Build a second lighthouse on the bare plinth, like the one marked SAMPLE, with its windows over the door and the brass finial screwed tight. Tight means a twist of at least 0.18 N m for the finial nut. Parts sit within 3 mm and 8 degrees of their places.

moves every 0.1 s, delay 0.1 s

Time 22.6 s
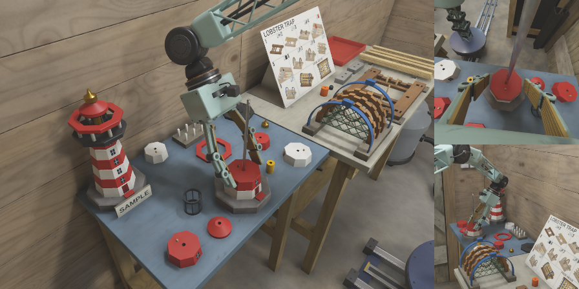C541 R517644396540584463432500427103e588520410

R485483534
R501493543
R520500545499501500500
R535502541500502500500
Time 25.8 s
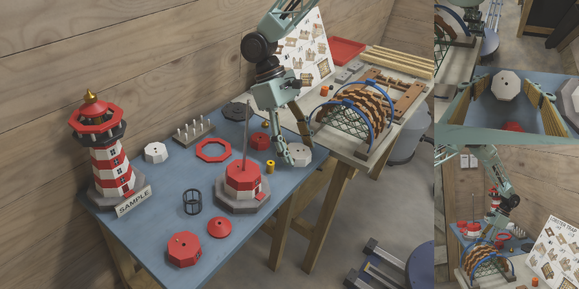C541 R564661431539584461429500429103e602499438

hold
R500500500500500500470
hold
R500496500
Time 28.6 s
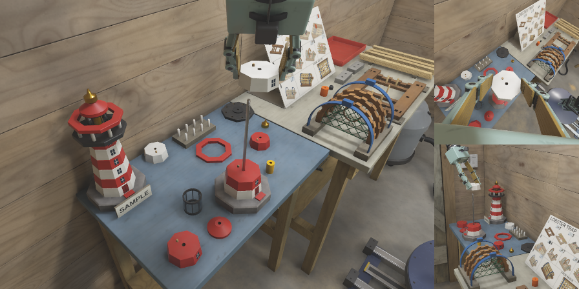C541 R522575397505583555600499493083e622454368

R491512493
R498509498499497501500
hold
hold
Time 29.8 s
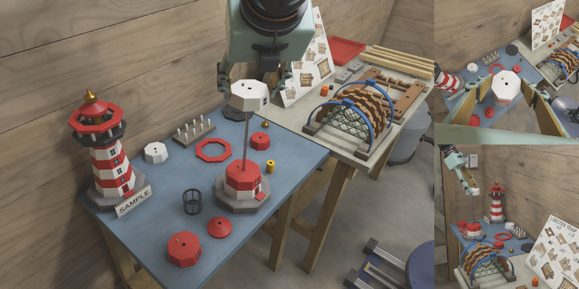C541 R518585395498583556600500504083e621456365

hold
hold
R500508500
R500518500
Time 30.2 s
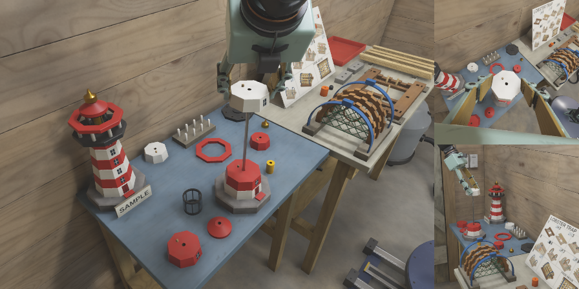C541 R518585395498583555600500504083e621456365

R500534500
R500546499
R500553499
R500555500
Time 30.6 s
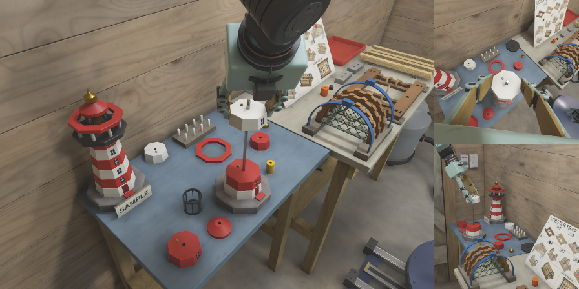C541 R518600395499583556600499504083e616462364

R500554500
R500553500
R500549500
R500542500
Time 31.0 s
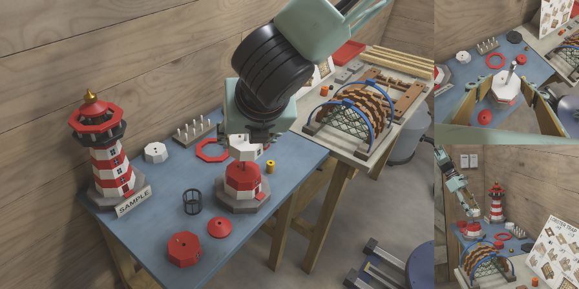C541 R518623395499583556600499504083e608474363

R500534499
R501527500
R501518500
R500511500
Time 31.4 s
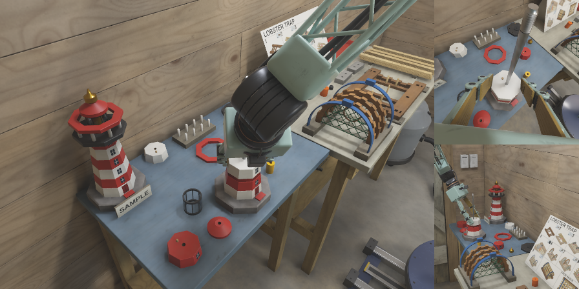C541 R518636395498583556600500504083e603482362

R500505500
hold
R500501500
hold
R500500500
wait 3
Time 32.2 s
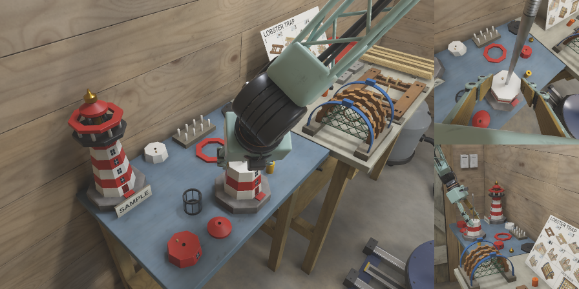C541 R518638395498583555600500504083e602484362

R500500500500500500513
hold
hold
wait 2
R500495497
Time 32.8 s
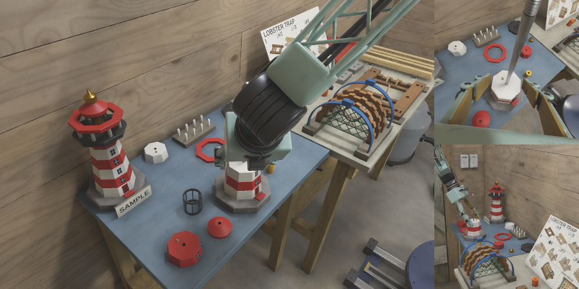C541 R518638395498583555600500504096e602484362

R500487492
R498476483498500500500
R495469474497499500500
R484478466492497499500
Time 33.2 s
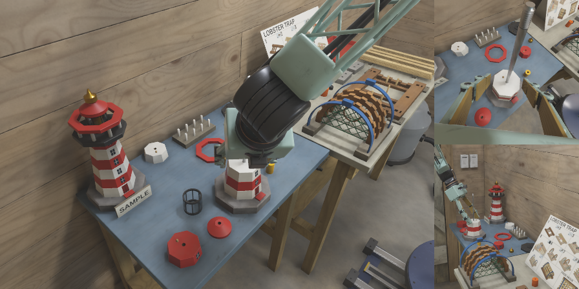C541 R518633392497584555600500504096e604481360

R471496459487495498500
R463513459483495498500
R461521460482494498500
R461520461481493498500
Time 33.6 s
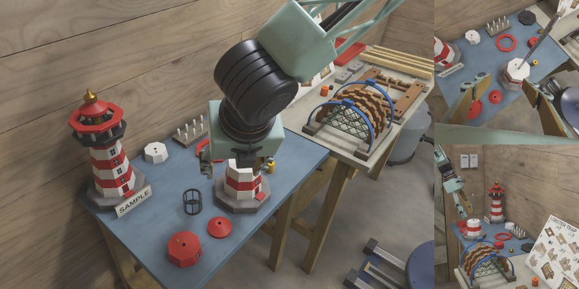C541 R508629376497591542600499510096e604482359

R460521461480493498500
R462522462481494499500
R465521465482494499500
R470522469484494499500
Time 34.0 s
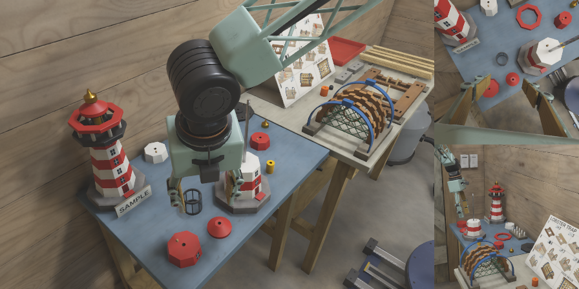C541 R492637361499598519598498518096e596497361

R474522475486495500500
R483521484490497501500
R491519492494499501500
R496513498
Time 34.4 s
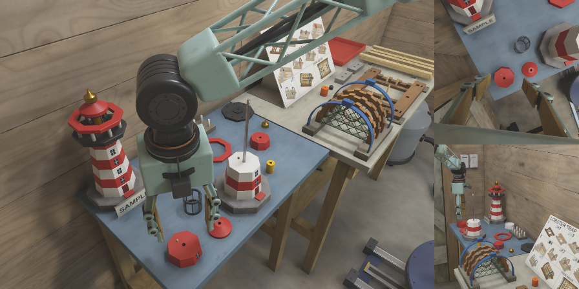C541 R482645350501600503597498525096e589514363

hold
hold
hold
R500506500
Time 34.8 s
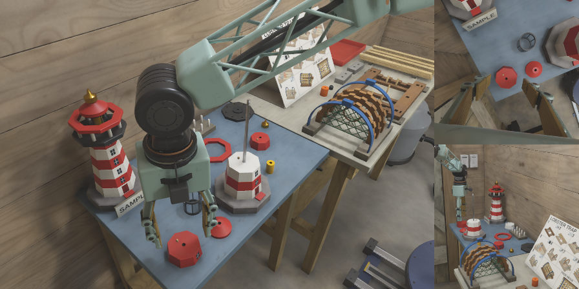C541 R481648350500600501597499525096e588517364

R500511500
R500519500
R500523500
R500522500
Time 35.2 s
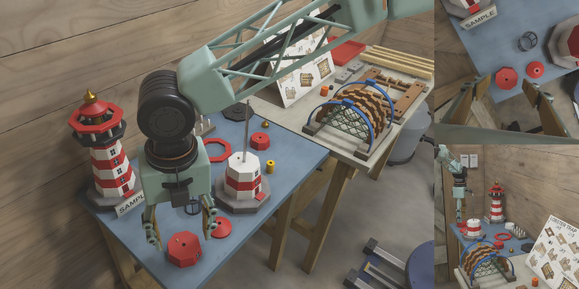C541 R481652350500600500597500525096e587519364

R500516500
R500506500
hold
hold
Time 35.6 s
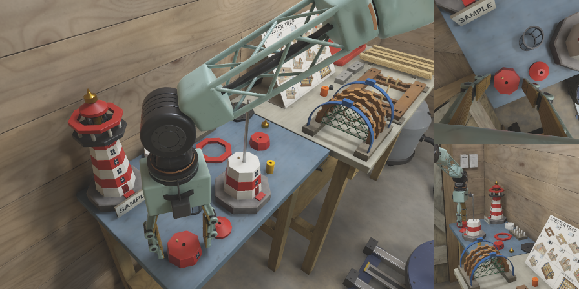C541 R481659350500600500597500525096e586523364

R500500500500500500460
R500500500500500500460
R500500500500500500460
hold
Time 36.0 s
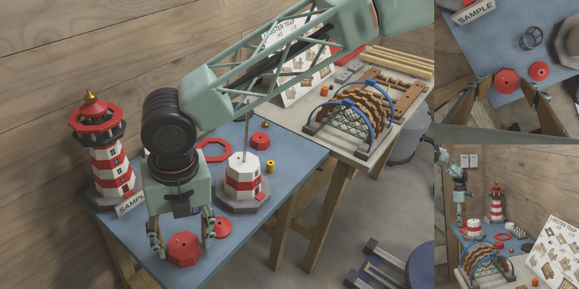C541 R481659350500600500597500525082e586523364

hold
hold
R500499500
R500492500
R500483500
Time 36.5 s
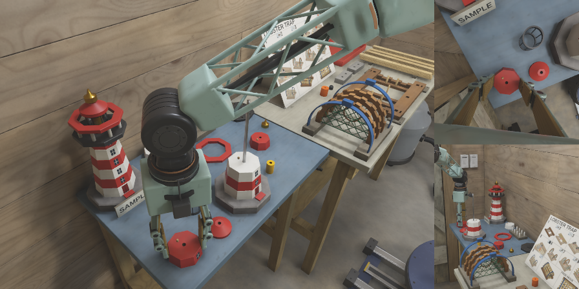C541 R481659350500600500597500525074e586523364

R502467502
R505456506500501500500
R510449513
R514449518500502499500
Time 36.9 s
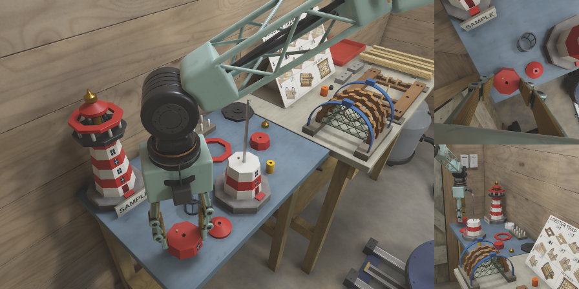C541 R482648351499600500597501525074e589513364

R516451521500503498500
R517451522500504498500
R518452522500504498500
R518452523500504498500
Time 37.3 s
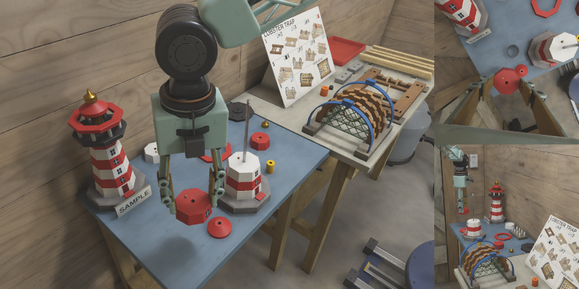C541 R488627358498600500598502521074e596493370

R518452523500503498500
R517452523501503497500
R518452523501503497500
R518452522501504498500
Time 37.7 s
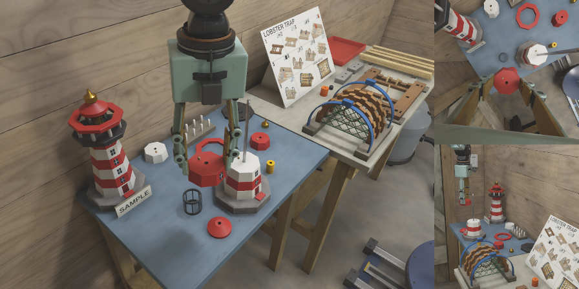C541 R496608368498600500599502516074e605476375

R518453523500504498500
R519453524500503498500
R520454526500503498500
R522457528500504498500
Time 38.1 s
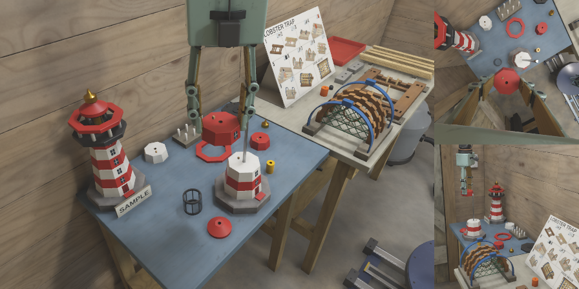C541 R503588377498600500599502511074e615461381

R524466532501504498500
R526478535501504498500
R523494530
R517506522500502498500
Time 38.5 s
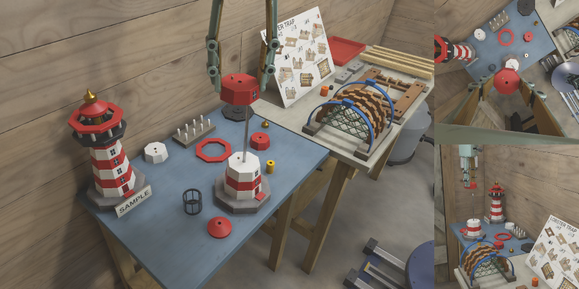C541 R513574389499600500600501506074e625449387

R508513511
R503511504
R501506501
R500502500501500500500
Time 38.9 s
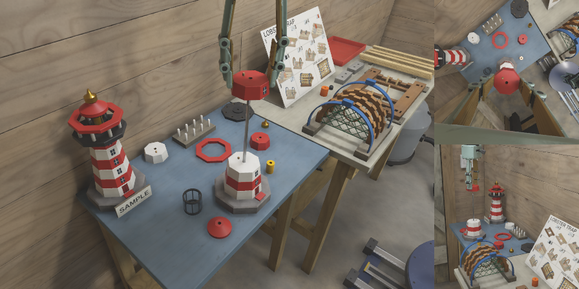C541 R518577395500600500600500504074e627448390

hold
hold
hold
R500507500
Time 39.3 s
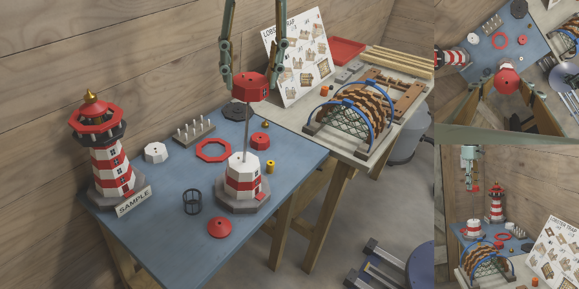C541 R518578395500600501600500504074e627448390

R500514500
R500516500
R500510500
R500504500
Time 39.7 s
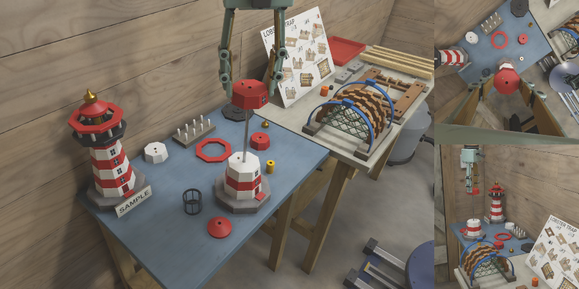C541 R518583395501600500600499504074e625450390

hold
hold
hold
R500506500
R500515500
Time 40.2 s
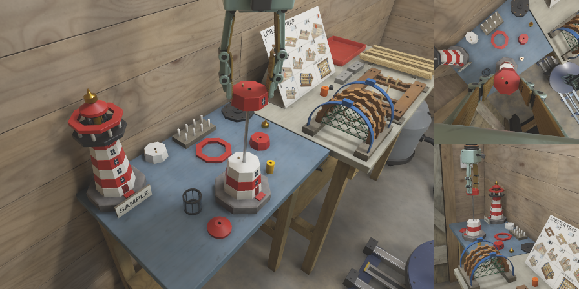C541 R518583395500600500600500504074e625450390

R500530500
R500540500
R500547501
R500549500
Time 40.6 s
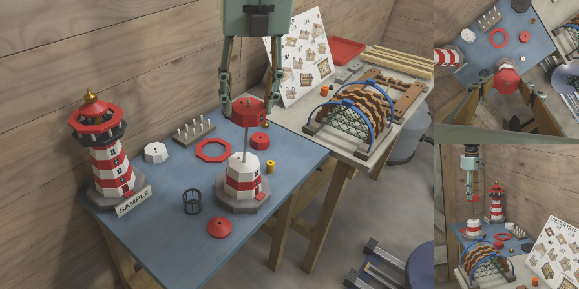C541 R518597395501600500600499504074e621454390

R500548500
R500546500
R500540500
R500535500
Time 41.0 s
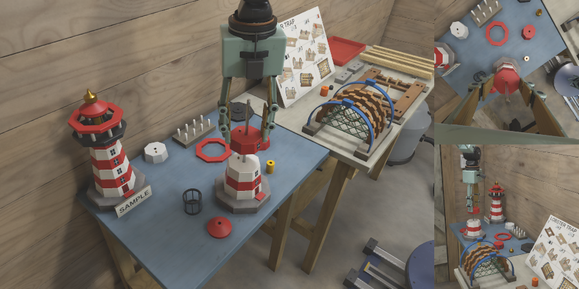C541 R518616395501600500600499504074e614463391

R500528500
R500523500
R500514500
R501509500
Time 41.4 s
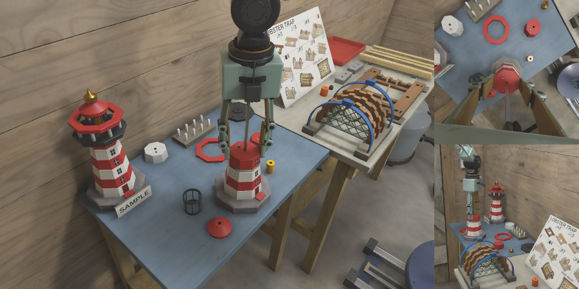C541 R518627395501600500600499504074e610469391

hold
R500501500
hold
hold
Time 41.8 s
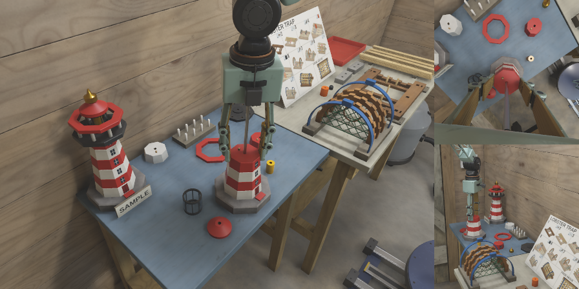C541 R518629395500600500600500504074e609469391

R500501500500500500515
hold
hold
hold
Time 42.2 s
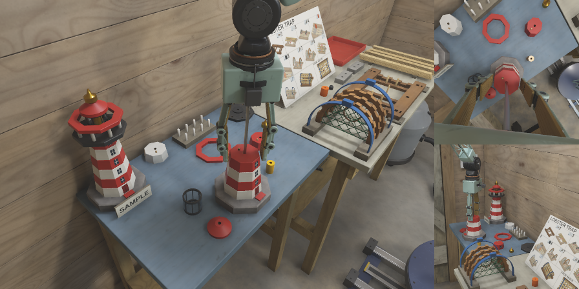C541 R518629395500600500600500504088e609470391

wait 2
R500498500
R500494500
R500487500
R500480500
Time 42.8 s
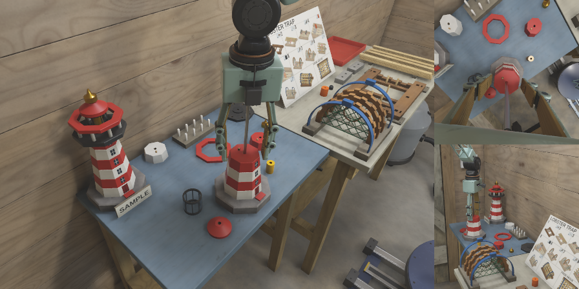C541 R518628395500600500600500504089e609469391

R500479500
R500483500
R500490500
hold
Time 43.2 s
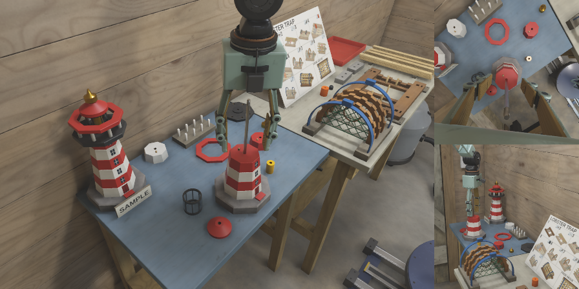C541 R518621395500600500600500504089e612465391

hold
hold
hold
R497498505501497500491
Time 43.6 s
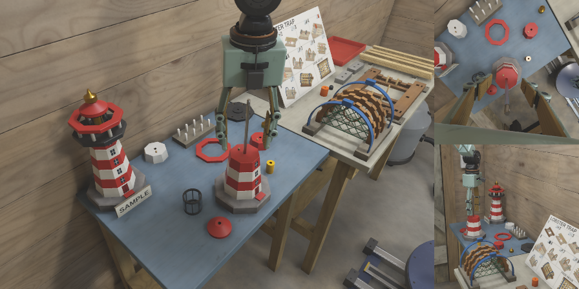C541 R518620395500600500600500504089e613465391

R494497513502495500500
R487501526504490501500
R480507536505485501500
R472513540507481502500
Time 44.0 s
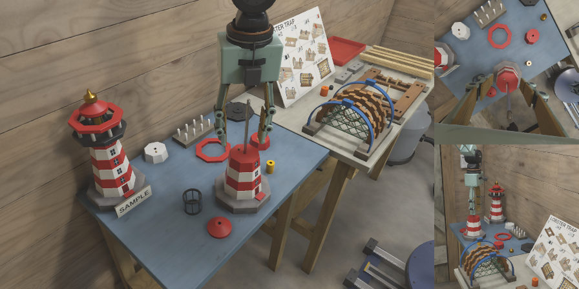C541 R516619400500600503599500512080e612466392

R465515537508480503500
R460516531508480504500
R455517527508480505500
R453518523508480506500
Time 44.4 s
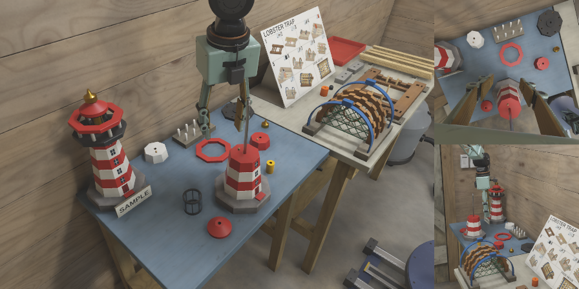C541 R503625415496599511592499539080e605477397

R451518519508480506500
R450518517508481507500
R450519516507481508500
R450518516506480509500
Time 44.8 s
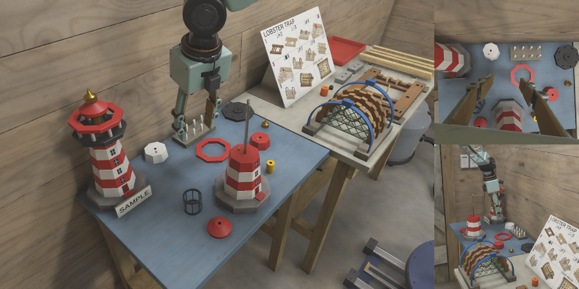C541 R483632424488598517578498562080e596492400

R450518516506481509500
R452518515505482509500
R457518513504483509500
R464518512503486509500
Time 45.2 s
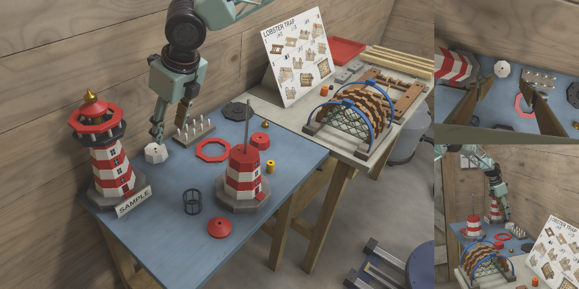C541 R464639431477595519559498581080e590509403

R471518509502489508500
R481518505502493506500
R491515502
R497508499
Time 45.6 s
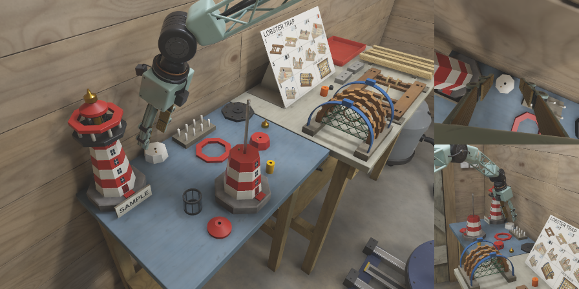C541 R452647435468593517546499589080e587520406

hold
R500499499
hold
hold
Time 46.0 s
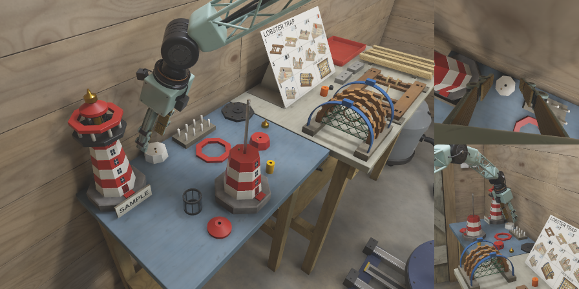C541 R452649435465592518545500589080e587521406

hold
R500505500
R500511500
R500520500
